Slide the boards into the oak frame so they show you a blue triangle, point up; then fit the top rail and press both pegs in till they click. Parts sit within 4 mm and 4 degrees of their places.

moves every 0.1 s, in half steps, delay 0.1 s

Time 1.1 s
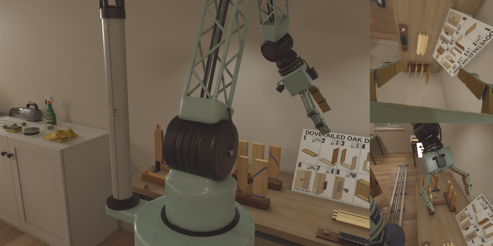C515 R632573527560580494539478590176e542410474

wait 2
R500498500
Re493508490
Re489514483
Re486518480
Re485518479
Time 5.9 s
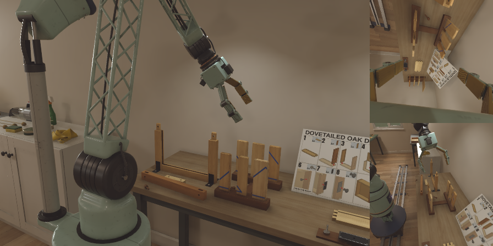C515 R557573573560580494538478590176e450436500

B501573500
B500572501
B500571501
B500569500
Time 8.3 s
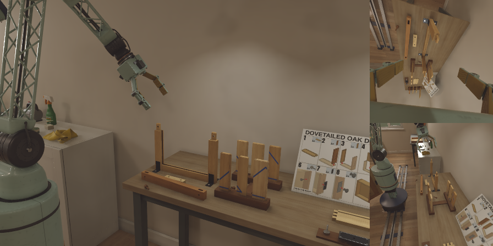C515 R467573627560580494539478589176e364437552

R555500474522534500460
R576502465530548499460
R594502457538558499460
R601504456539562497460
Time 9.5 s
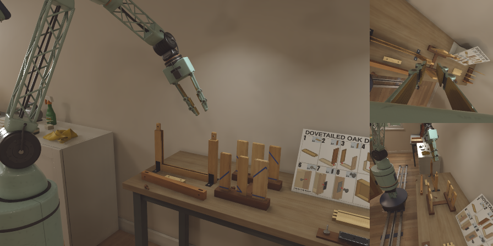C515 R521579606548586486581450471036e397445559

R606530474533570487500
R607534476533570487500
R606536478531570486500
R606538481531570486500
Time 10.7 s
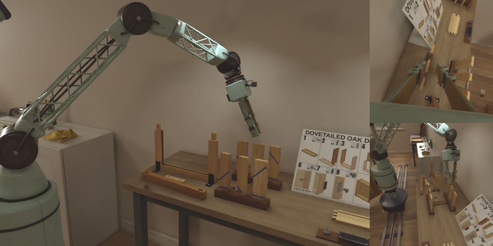C515 R583603595537590477457495410036e452482570

R514508500
R506504501
hold
hold
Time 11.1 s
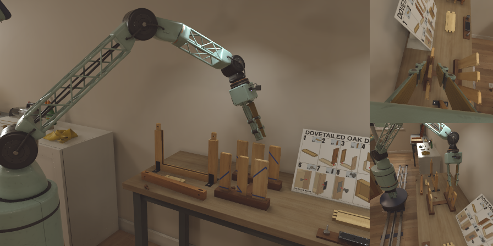C515 R587605595538590476448499415036e455486571

R498510501
R498522501
R500540500500502500500
R501550502
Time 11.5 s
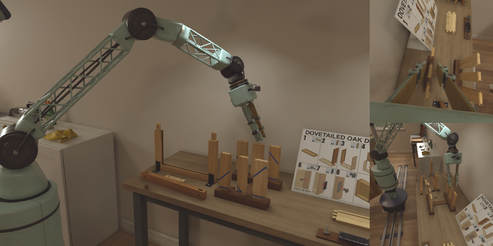C515 R587607595538589477449500414036e455486571

R501552502
R500548500
R500534500
R500524500
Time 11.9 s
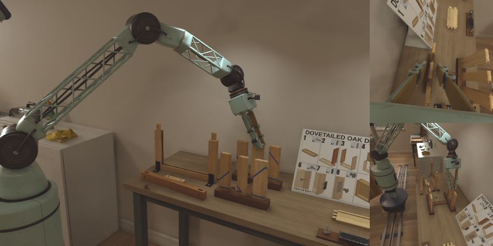C515 R587619595538589476448500415036e459491573

R499512498
R500504500
hold
hold
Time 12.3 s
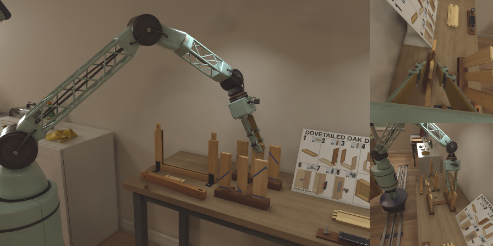C515 R587621595538589476448500415036e459491573

R500500500500500500464
hold
hold
hold
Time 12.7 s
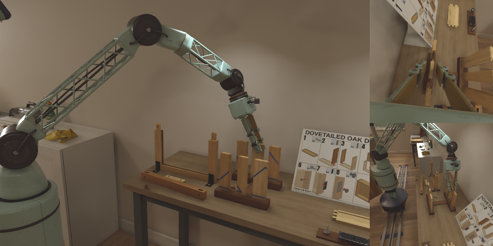C515 R587621595538589476448500415023e459491573

hold
hold
R500498500
R500484500
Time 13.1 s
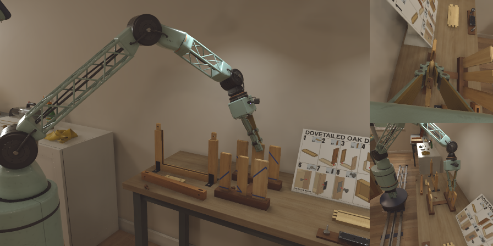C515 R587621595538589476448500415011e459491573

R500468500
R499446498
R499430498
R497408499
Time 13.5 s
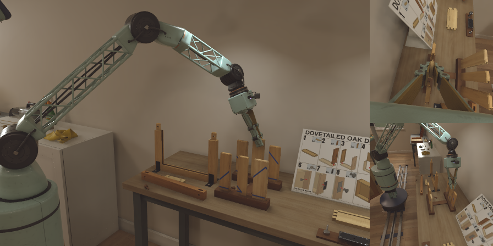C515 R587613595538589476448500415011e457489572

R498396501
R499392498
R499390498500500500500
R495390496
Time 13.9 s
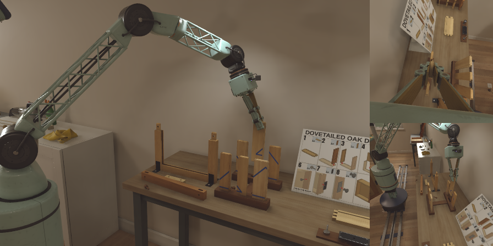C515 R587589595538589477448500415011e450480569

R492392496
R486396490
R472406488
R441438495
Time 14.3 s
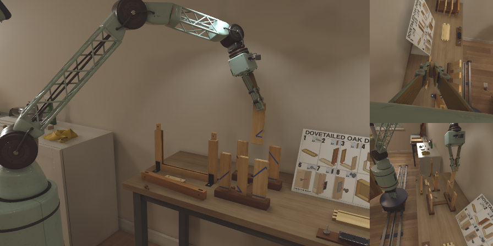C515 R583567593538589477448500415011e444474566

R411474508
R395494520
R392496530
R394498536
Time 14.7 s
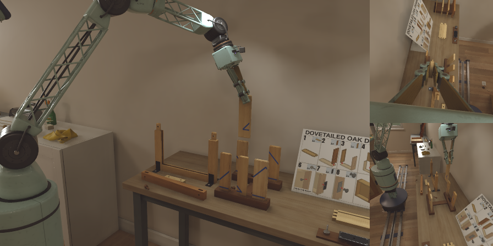C515 R563563597541588477449502414011e426461564

R398500538
R399500540
R399500540
R398500543
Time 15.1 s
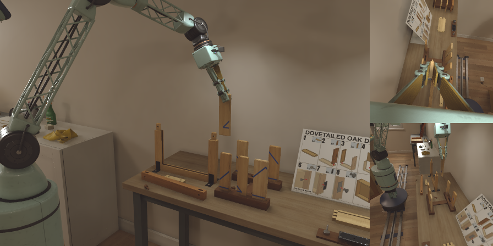C515 R542563604541588477448501414011e412453565

R399498544
R399500544
R399500544
R399502544
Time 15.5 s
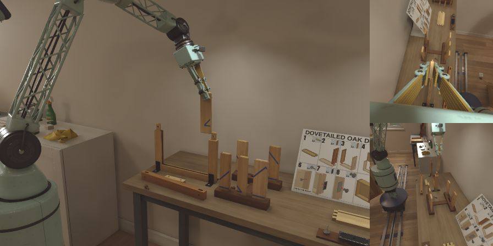C515 R523563612541588477448501414011e402449565

R401500546
R401502546
R399500547
R402502548
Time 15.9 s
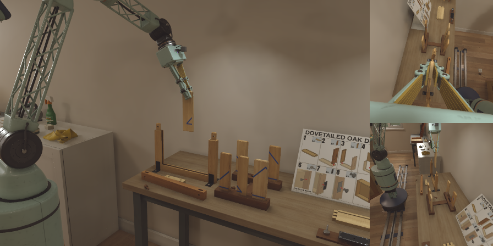C515 R502563621541588477448501414011e390445565

R403500546
R414502541
R428502537
R450502527
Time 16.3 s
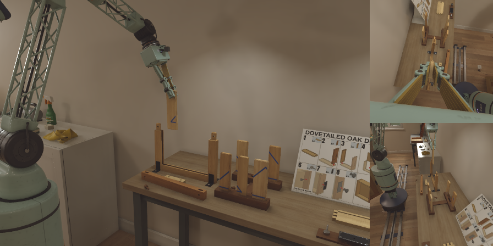C515 R483564630540588477448501414011e380443566

R468504517
R486506507
R498508504
R501508502
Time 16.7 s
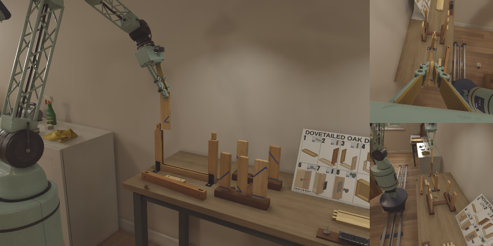C515 R477565633539589477448500415011e378442567

R501506502
hold
hold
R498504501
R495510503
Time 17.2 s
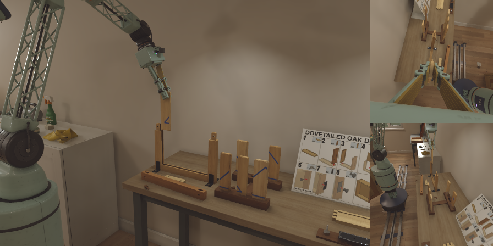C515 R477566633538589477448500415011e378442567

R495516503
R497522502
R498536501
R500554500
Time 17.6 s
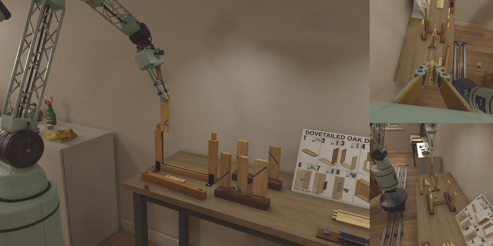C515 R476569634539589476448500415011e379443568

R500578500
R498594501
R497602502
R498604501
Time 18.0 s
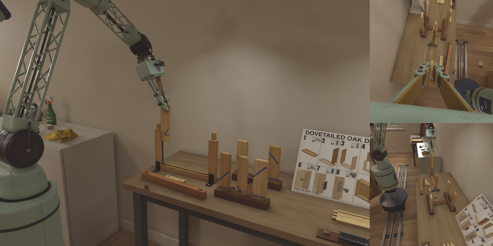C515 R476584634538589476447500415011e383446574

R498602501
R498596501
R496578501
R498560501
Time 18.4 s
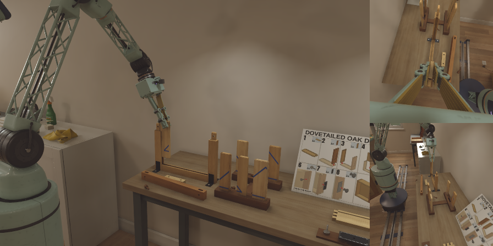C515 R476608634539589476448500415011e392453586

R497540499
R498526501
R498512501
hold
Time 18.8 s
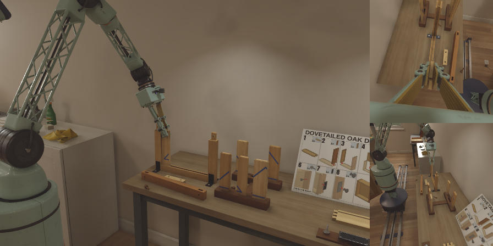C515 R476616634539589476448500415011e394455589

hold
R497504499500500500525
hold
hold
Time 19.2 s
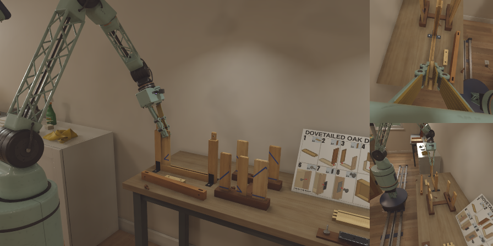C515 R476616634539589476448500415018e394455589

hold
hold
hold
R496498498
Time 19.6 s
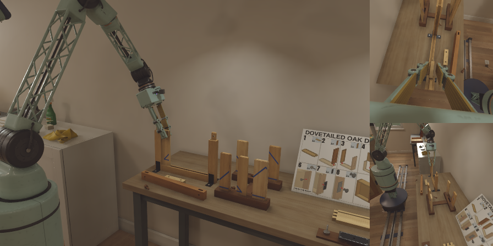C515 R476616634539589477448500415034e394455589

R497486499
R497466499
R505440497
R514422488501500502500
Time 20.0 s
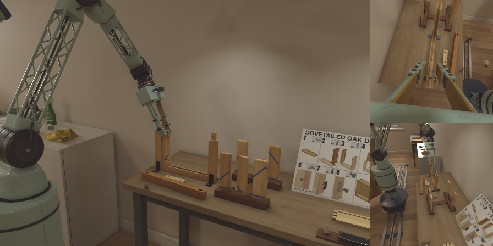C515 R475612634539589477448500414036e393454587

R533418470
R552426452
R568448437501502502500
R573466426
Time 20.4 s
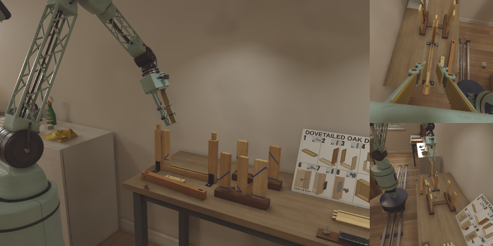C515 R485594625537590478448501415036e390448573

R575486418498500501500
R573498419
R576506417499500498500
R576510417
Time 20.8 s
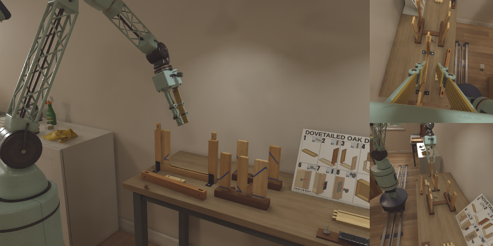C515 R499593610535591478448500415036e395447567

R576514419
R574518420499500498500
R576522419
R576522419
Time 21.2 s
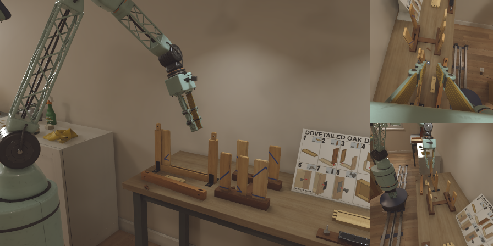C515 R515596593534592479448500415036e403448561

R575524422499500498500
R577526421
R577528421
R574530423
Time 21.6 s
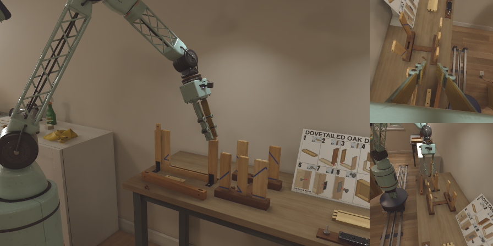C515 R531601577533592479448500415036e414452556

R566542433501500497500
R554556444
R531566467
R511568488498500497500
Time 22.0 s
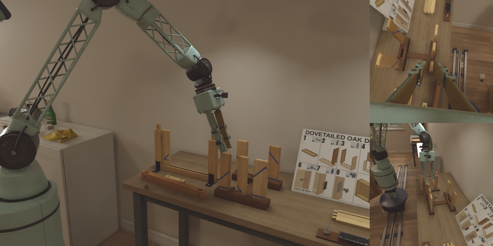C515 R544612563533592480448500415036e429459551

R500554500
R499538503
R498518501
hold
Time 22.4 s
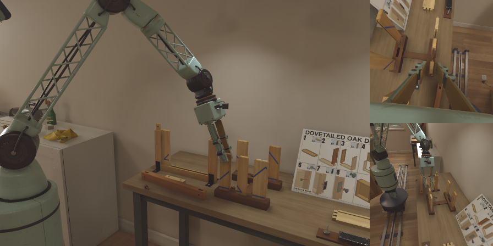C515 R544621563534592479448500415036e433462553

hold
hold
R500500500500500500464
hold
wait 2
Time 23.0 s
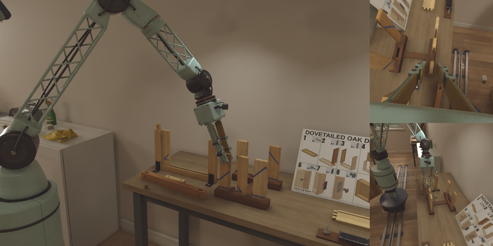C515 R544621563534592479448500415026e433462553

hold
hold
hold
hold
R500492500
